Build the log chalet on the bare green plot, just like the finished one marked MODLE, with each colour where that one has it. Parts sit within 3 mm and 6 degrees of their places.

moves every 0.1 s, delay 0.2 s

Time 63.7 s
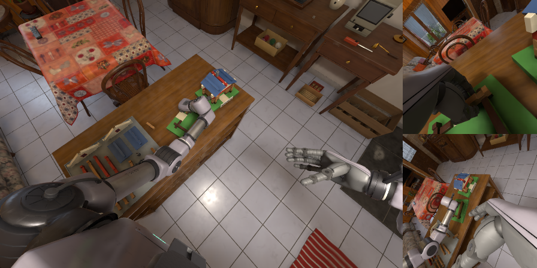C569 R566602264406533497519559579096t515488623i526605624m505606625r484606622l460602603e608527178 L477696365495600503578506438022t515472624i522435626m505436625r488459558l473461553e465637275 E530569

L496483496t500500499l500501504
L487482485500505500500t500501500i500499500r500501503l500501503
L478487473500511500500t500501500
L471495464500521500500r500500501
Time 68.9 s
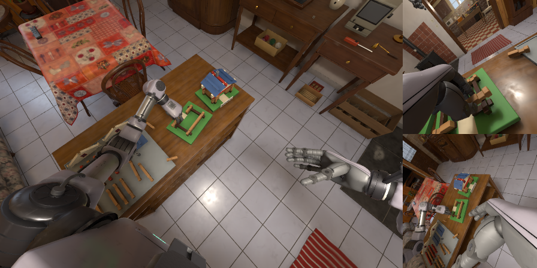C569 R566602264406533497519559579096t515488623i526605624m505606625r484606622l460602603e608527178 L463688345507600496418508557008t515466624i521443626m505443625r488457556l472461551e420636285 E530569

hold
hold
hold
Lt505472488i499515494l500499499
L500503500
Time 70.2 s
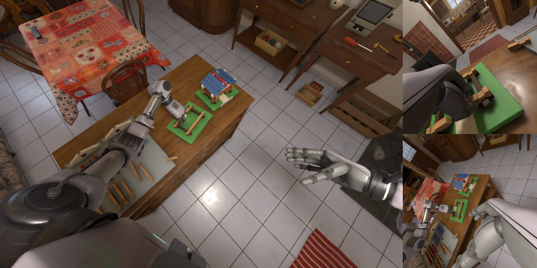C569 R566602264406533497519559579096t515488623i526605624m505606625r484606622l460602603e608527178 L464695346505600496418507557008t515466624i521443626m505443625r488457556l472460551e428635289 E530569

L500501500
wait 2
Lt502480493i499511496m500509496
Lt501494498i500503499m500503499
Lt500501500i500499500m500499500
hold
Li500499500m500499500
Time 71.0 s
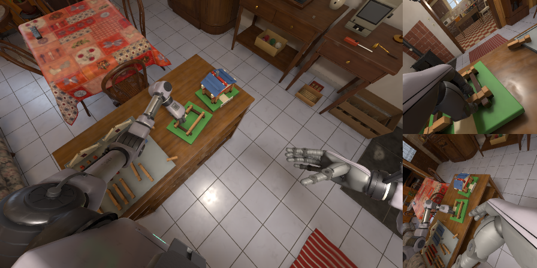C569 R566602264406533497519559579096t515488623i526605624m505606625r484606622l460602603e608527178 L465696346505600496418507557010t515467624i521442626m505442625r488457556l472460551e429634289 E530569

Lt500501500
Lt500503500i500497500m500497500
L500499500t500506500i501493500m500493500r500501503l500501503
L500498500t500504500i501494500m500494500r500502506l501502505
L500495500t500499500i500499500m500499500r500503507l501502506
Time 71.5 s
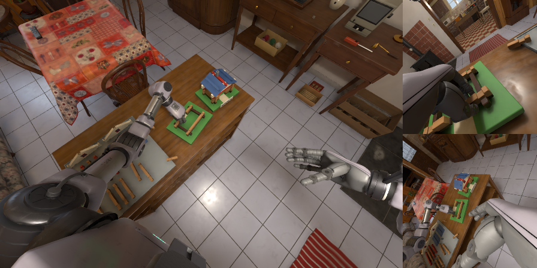C569 R566602264406533497519559579096t515488623i526605624m505606625r484606622l460602603e608527178 L465697346505600496418507557016t515470624i522439626m505439625r488457556l472460551e429635289 E530569

L500488499t500501500i500499500m500499500r500501506l500501505
L498481496t500501500
L492479485500495500500t500501500m500498500r500500502l500500502
L485481473500488500500
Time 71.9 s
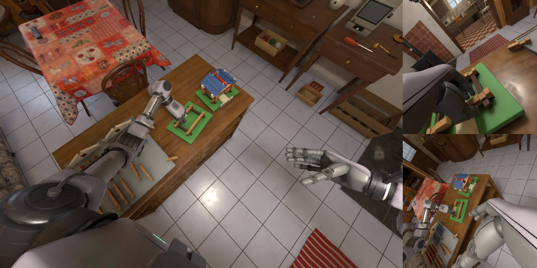C569 R566602264406533497519559579096t515488623i526605624m505606625r484606622l460602603e608527178 L465694346505600496418506557021t515472624i522435626m505435625r489460563l473462557e428635288 E530569

L480490462500478500500r500500501
L480498458500469499500r500500501
L479504454499464499500
L478506454499462499500
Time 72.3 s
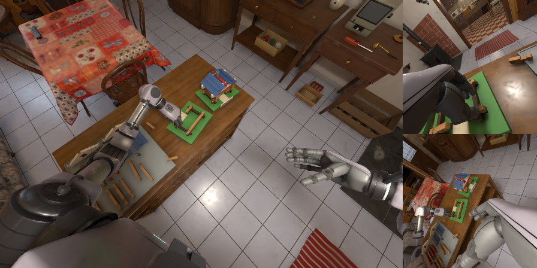C569 R566602264406533497519559579096t515488623i526605624m505606625r484606622l460602603e608527178 L458686334505600498407505536024t515473624i522434626m505434625r489460566l473462559e398637269 E530569

L479507455500462499500
L479508453501462499500
L480507454501466498500
L482506458501472498500
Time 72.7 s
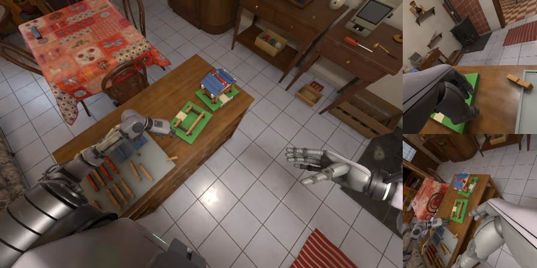C569 R566602264406533497519559579096t515488623i526605624m505606625r484606622l460602603e608527178 L448689314505600501402505479024t515473624i522434626m505433625r489460566l473462559e371624245 E530569

L485505469501483500500
L489504478500493500500
L494502490
hold
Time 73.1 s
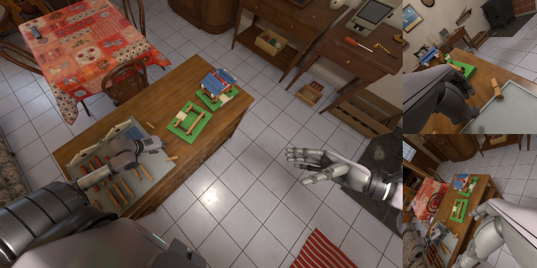C569 R566602264406533497519559579096t515488623i526605624m505606625r484606622l460602603e608527178 L441691298506600504415507447024t515473624i522434626m505433625r489460566l473462559e366618226 E530569

hold
hold
B499499502
B494498511
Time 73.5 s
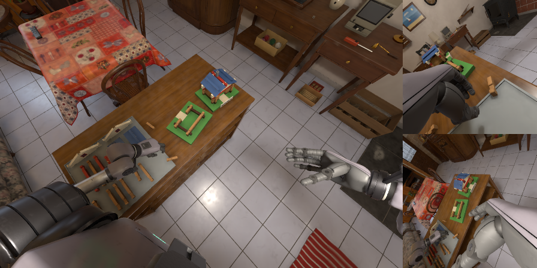C569 R566602264406533497519559579096t515488623i526605624m505606625r484606622l460602603e608527178 L440691296506600503416507447024t515473624i522434626m505433625r489460566l473462559e366617225 E530569

B486494528
B478491544
L500501498500499500500 B474489552
L499500499 B475489551
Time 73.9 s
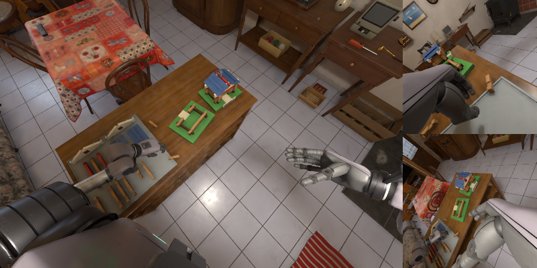C569 R563602265406533494516559580096t515488623i526605624m505606625r484606622l460602603e608527181 L437691292506600504417507444024t515473624i522434626m505433625r489460566l473462559e364617215 E530569

B481491539
B489495522
hold
hold
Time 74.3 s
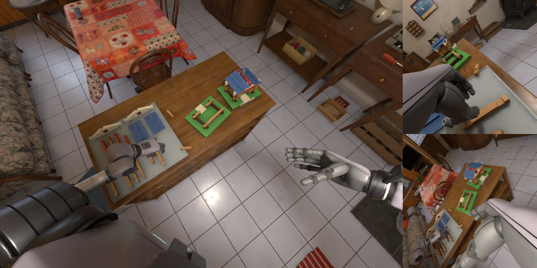C569 R567603264406533495517559579096t515488623i526605624m505606625r484606622l460602603e611528180 L440692293506600504417507444024t515473624i522434626m505433625r489460566l473462559e368618219 E530569

hold
hold
hold
L500505500
